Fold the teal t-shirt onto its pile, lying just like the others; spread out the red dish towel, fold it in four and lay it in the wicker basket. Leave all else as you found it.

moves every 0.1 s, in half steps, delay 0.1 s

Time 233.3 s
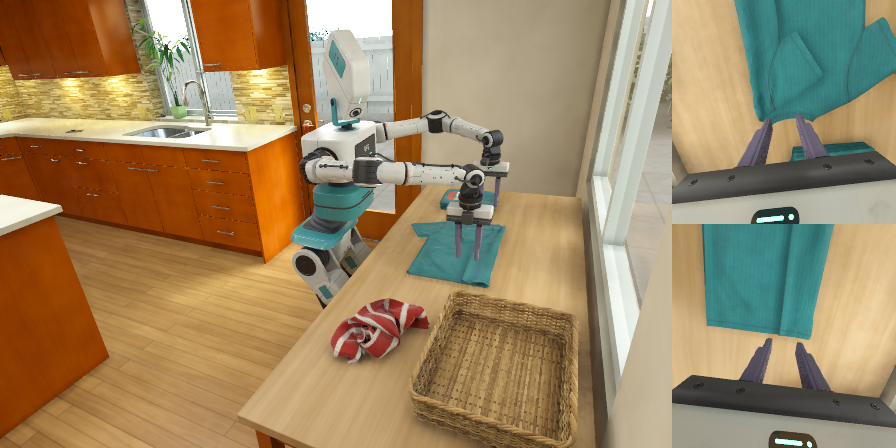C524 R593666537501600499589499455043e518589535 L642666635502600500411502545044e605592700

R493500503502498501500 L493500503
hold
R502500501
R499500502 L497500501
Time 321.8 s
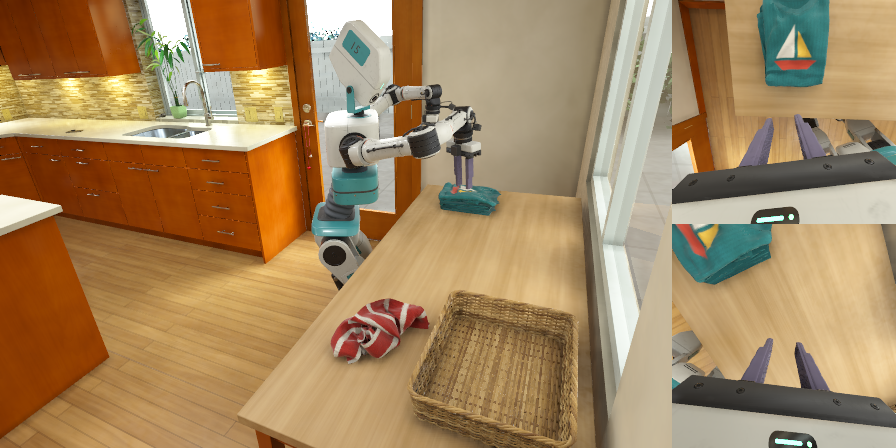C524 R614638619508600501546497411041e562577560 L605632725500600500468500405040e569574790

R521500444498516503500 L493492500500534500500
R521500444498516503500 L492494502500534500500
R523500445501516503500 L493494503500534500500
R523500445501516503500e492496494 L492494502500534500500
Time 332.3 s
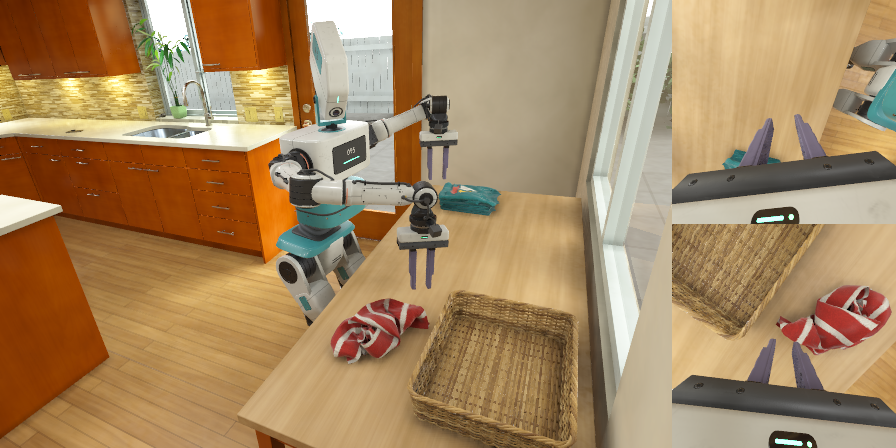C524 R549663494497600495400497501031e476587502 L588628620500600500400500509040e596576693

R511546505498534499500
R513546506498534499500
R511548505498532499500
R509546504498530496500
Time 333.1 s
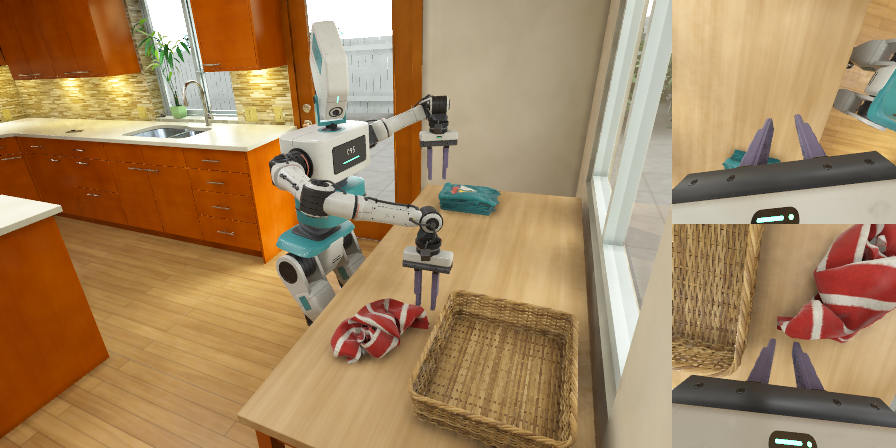C524 R553681495497600494410500543031e482595503 L588628620500600500400500509040e596576693

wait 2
R500500500
hold
R498504499
R497508498
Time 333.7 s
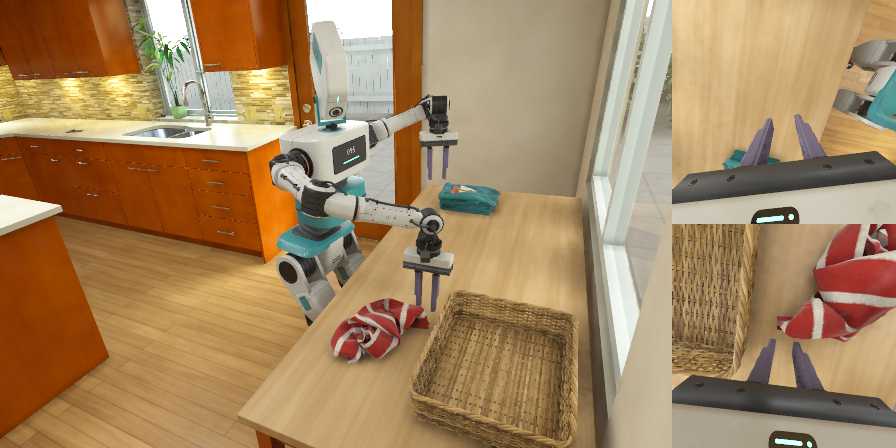C524 R553682496497600494410500544031e483595504 L588628620500600500400500509040e596576693

R495512497
R496514495
R494514491498500499500
R492514490
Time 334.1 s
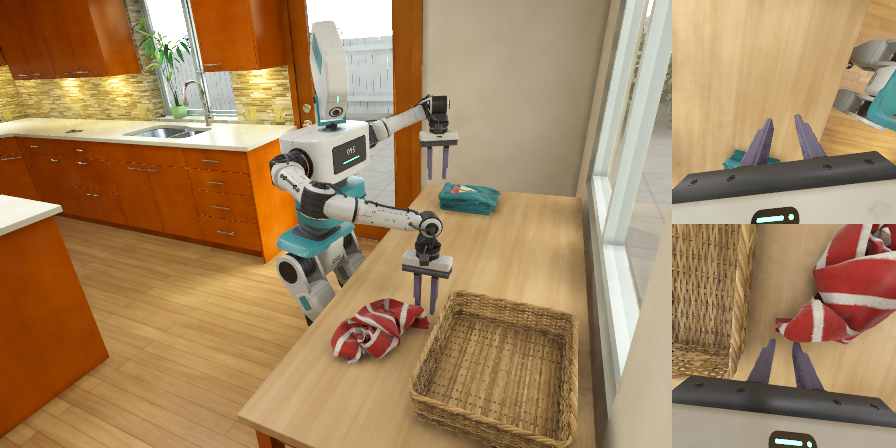C524 R552684495497600494410500544031e482597503 L588628620500600500400500509040e596576693

R491510489
R491506484
R489504480e492494497
R489502480
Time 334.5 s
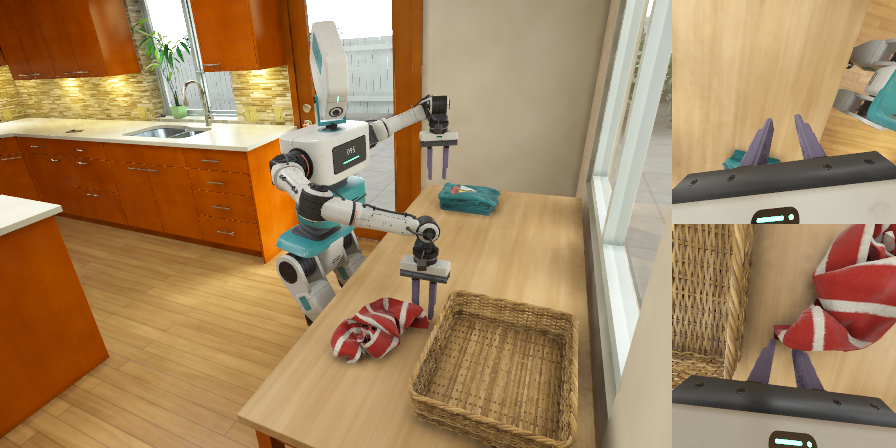C524 R551686492497600493410500544031e481598503 L588628620500600500400500509040e596576693

R491502482
R493504486
R497508491
R498510496
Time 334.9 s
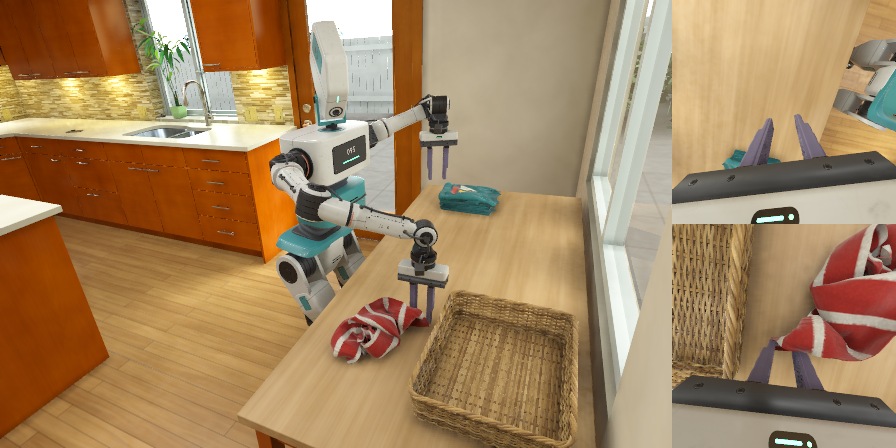C524 R548687488497600494410500544031e479597502 L588628620500600500400500509040e596576693

R500512500
R500510500
hold
hold
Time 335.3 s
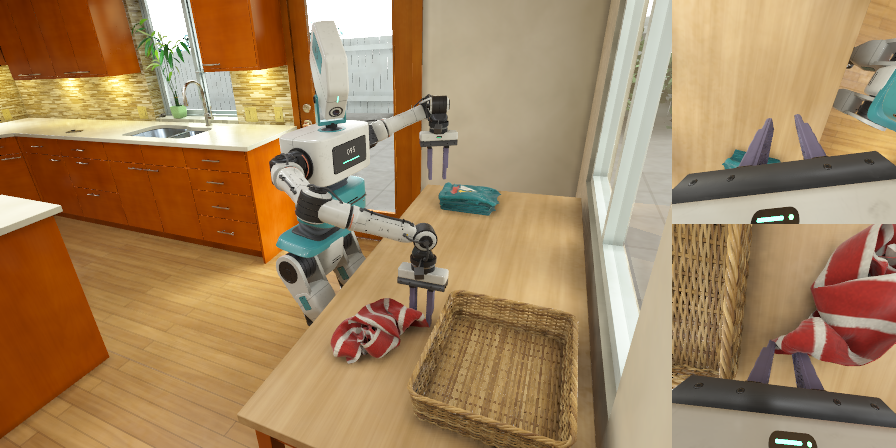C524 R548690488497600494410500544031e480599502 L588628620500600500400500509040e596576693

hold
R501502498
R501504498
R500504500
R500506500
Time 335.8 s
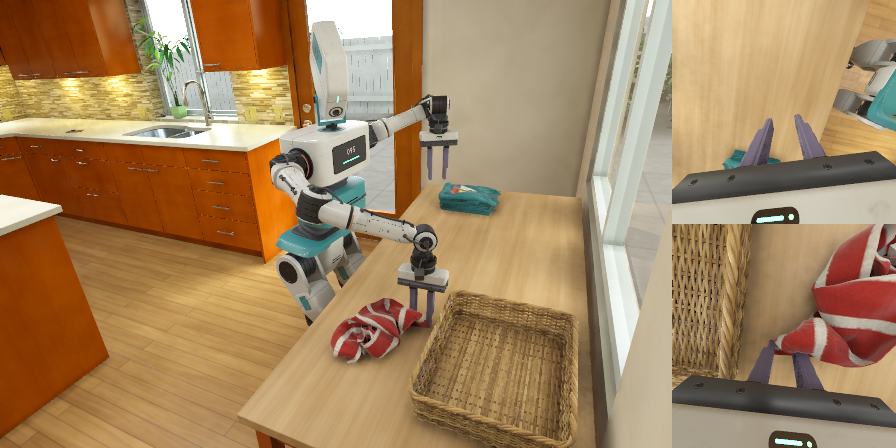C524 R548690488497600493410500544031e480599502 L588628620500600500400500509040e596576693

hold
R500508500
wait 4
R500508500500500500492
hold
hold
hold
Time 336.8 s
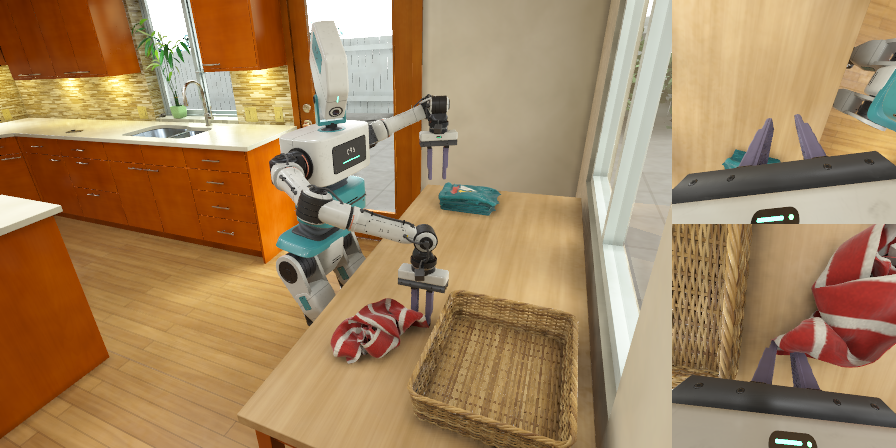C524 R548690488497600494410500544024e480599503 L587628620500600500400500509040e596576693

R499506502500500500490
R500508500500500500490
hold
hold
R497508501500500500494
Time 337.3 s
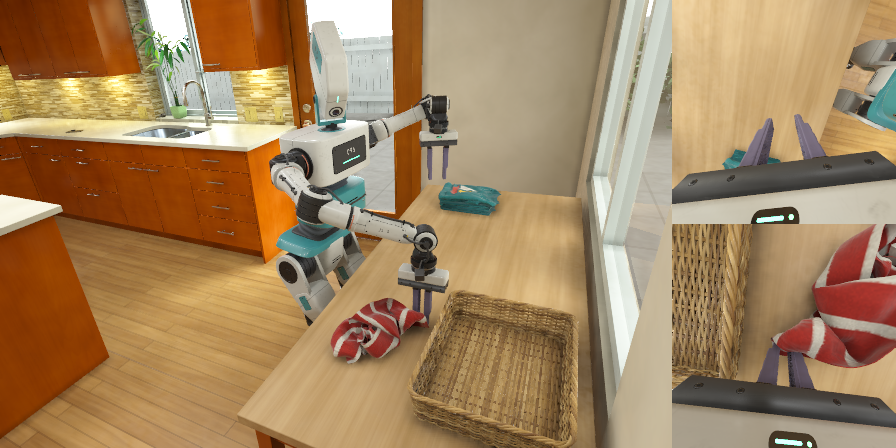C524 R548690488497600494410500544015e480599503 L587628620500600500400500509040e596576693

hold
hold
hold
R498508499499500502495
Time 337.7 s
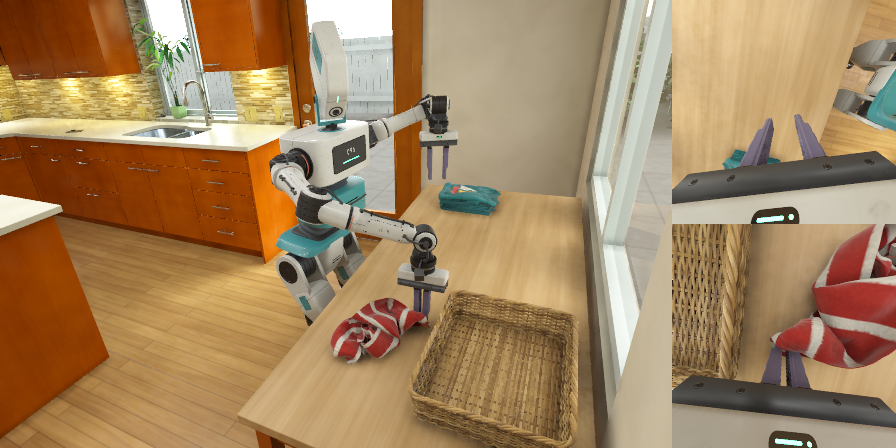C524 R548690488498600494410501544008e480599502 L588628620500600500400500509040e596576693

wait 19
R500506500
hold
R498508499
hold
hold
hold
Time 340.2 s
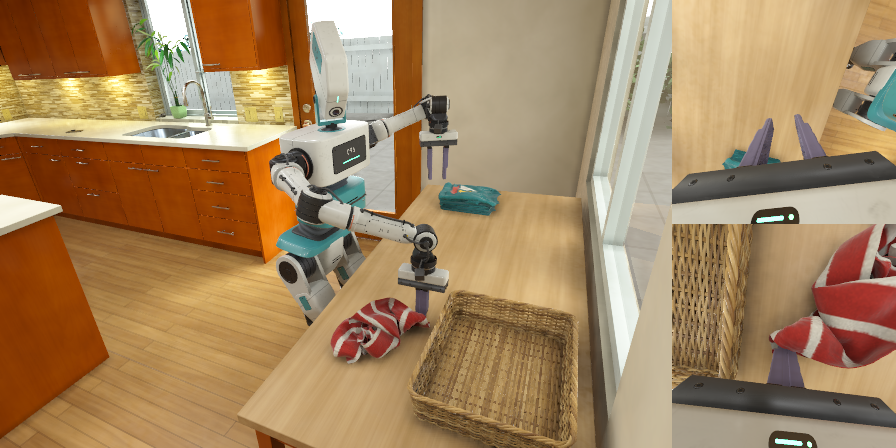C524 R548690488497600494410500544000e480599503 L587628620500600500400500509040e596575693

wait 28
R500502500
R499502502
R499498504
R500492507
R501486506
R503482507
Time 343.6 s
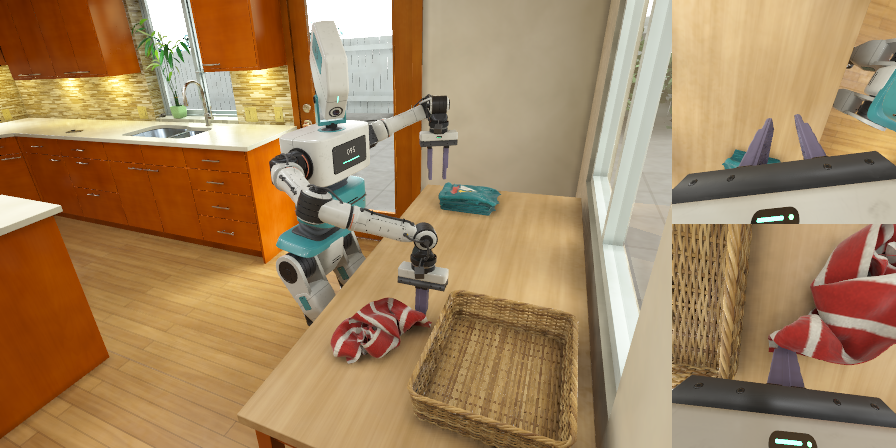C524 R548689489497600493410500544000e480599502 L588628620500600500400500509040e596576693

R503482507
R502486504500502500500
R501490503
R501494503
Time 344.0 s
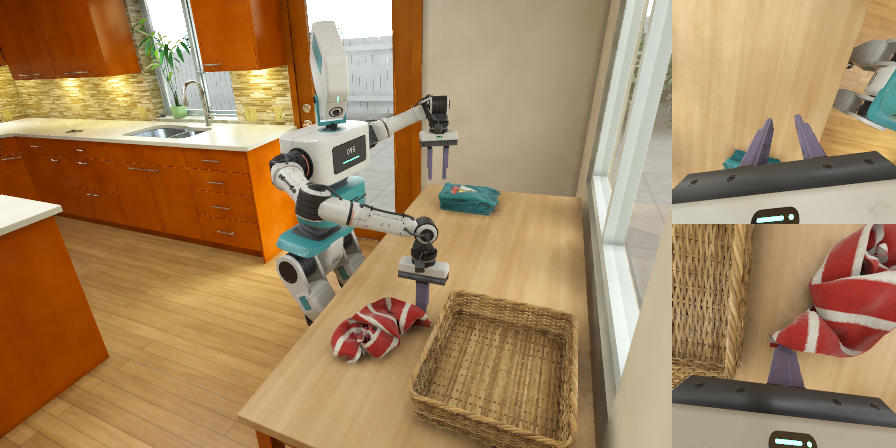C524 R549685490497600493411500545000e479597502 L588628620500600500400500509040e596575693

R501496503
hold
hold
hold
R498500499503500499511
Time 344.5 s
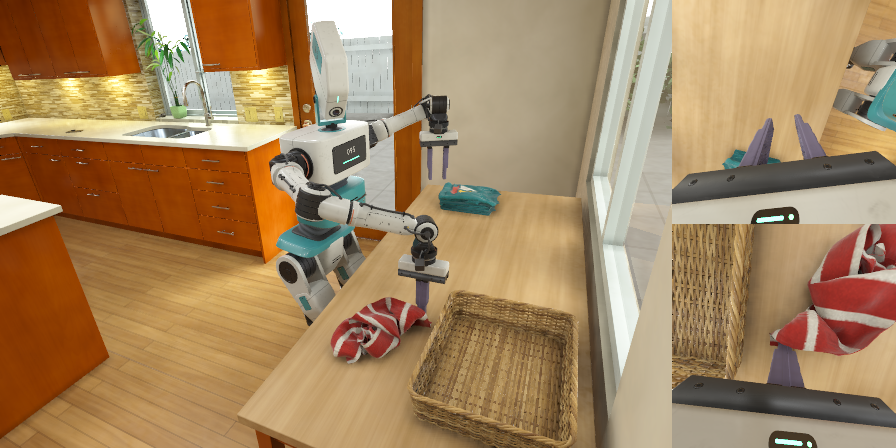C524 R549685490497600493411500545000e479596502 L588628620500600500400500509040e596575693

R497502501504500498535
R494502501506500499500
R492504502507498497540
R489506498508498496540
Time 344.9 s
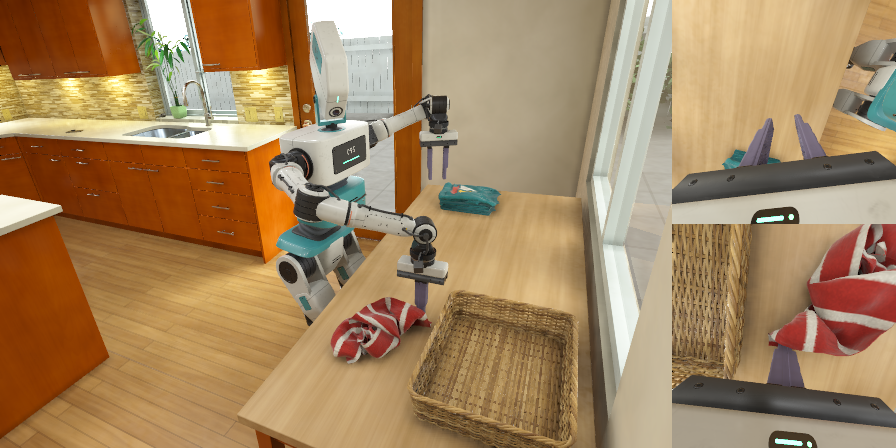C524 R548685490498600497411500545003e478597502 L588628620500600500400500509040e596575693

R487510494507500497540
R490514490504500498521
R495518494
R498516496
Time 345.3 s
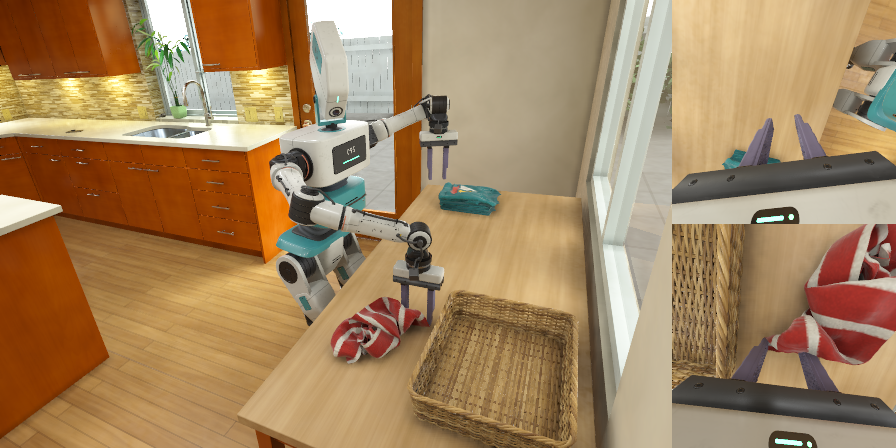C524 R546687489500600501410500544056e475599501 L588628620500600500400500509040e596576693

R498514499
hold
hold
hold
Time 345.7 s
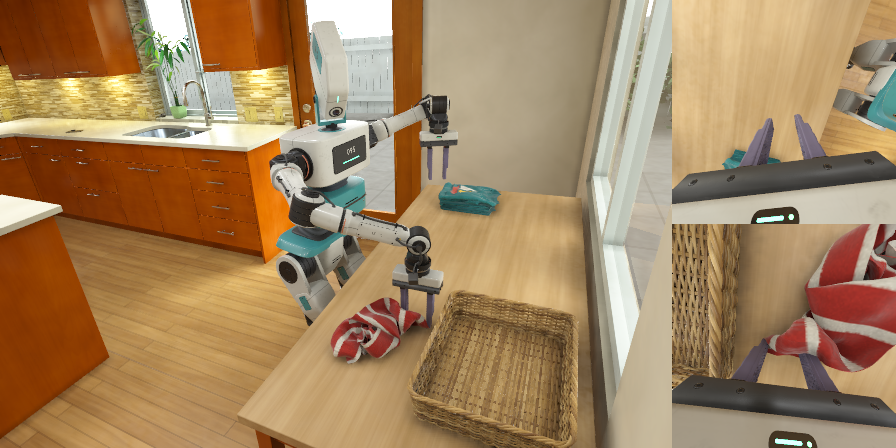C524 R546690489500600501410500544056e475600501 L588628620500600500400500509040e596576693

R500502500
R500504500
R500506500
R500506500
R500508500
hold
